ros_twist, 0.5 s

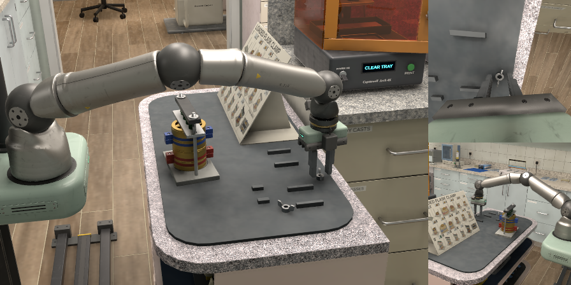R 725 -77 33, 0 0 -100, 99 17 0, 33. Base. Camera 283 -1300 741, 13 89 -44, 99 -15 -3

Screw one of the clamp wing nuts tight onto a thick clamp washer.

twist: {linear: {x: 0.000, y: 0.001, z: -0.018}, angular: {x: 0.00, y: 0.00, z: 0.02}}
gripper: {position: 0.033}
cmd_vel: {linear: {x: 0.000, y: 0.000}, angular: {z: 0.000}}
